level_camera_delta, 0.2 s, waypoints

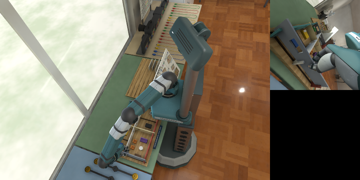R -232 1323 361, 40 92 -6, 34 -9 94, 0, tips 15 40 124, 22 55 126, 5 55 125. Base. Camera 2203, -10 82 57, 99 12 0

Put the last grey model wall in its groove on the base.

R500502500500500500499t501523490i498487495m500492496 B500500500
